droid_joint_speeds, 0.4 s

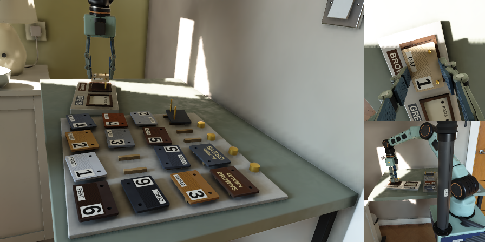R joints -26 43 27 70 -20 71 -20, 484 396 69, 1 0 -100, 96 -29 1, 55. Torso joints 261. Base. Camera 195 -588 319, 50 78 -37, 86 -50 11

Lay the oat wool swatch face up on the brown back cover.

[0.00, 0.02, -0.01, 0.04, -0.01, -0.05, 0.01, 0.64, 0.000, 0.000, 0.000, 0.000]
